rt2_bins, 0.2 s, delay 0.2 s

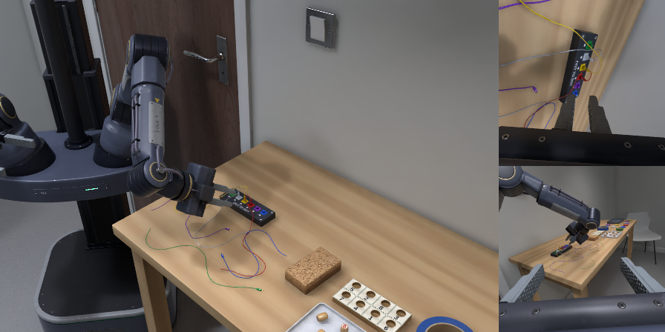R 400 -33 189, 32 94 -7, 95 -33 -1, 110. L 479 445 78, -35 74 -57, -51 36 78, 19. Camera 1488 410 840, -83 7 -56, 11 99 -3

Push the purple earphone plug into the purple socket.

0 128 128 128 128 128 128 0 131 126 126 116 167 84 212
